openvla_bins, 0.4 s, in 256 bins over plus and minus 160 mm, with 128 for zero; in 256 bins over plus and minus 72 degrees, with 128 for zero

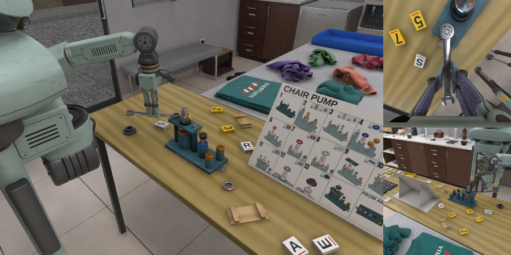R -132 -60 951, 2 85 53, -19 53 -83, 16. Base. Camera 598, -2 -84 -54

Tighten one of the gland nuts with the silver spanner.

128 128 129 128 129 129 19 128 128 128
